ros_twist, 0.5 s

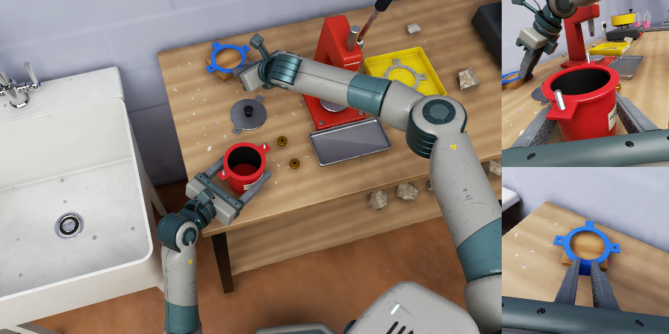R 872 114 41, 61 37 -70, 52 -86 0, 21. L 577 116 43, 69 -67 -26, -70 -72 0, 89. Base. Camera 75 168 1055, 44 -5 -90, -9 -100 1

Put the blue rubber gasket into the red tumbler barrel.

right_twist: {linear: {x: -0.179, y: -0.003, z: 0.104}, angular: {x: 0.00, y: 0.00, z: -0.02}}
right_gripper: {position: 0.000}
left_twist: {linear: {x: 0.000, y: 0.000, z: 0.000}, angular: {x: 0.00, y: 0.00, z: 0.00}}
left_gripper: {position: 0.079}
cmd_vel: {linear: {x: 0.000, y: 0.000}, angular: {z: 0.000}}
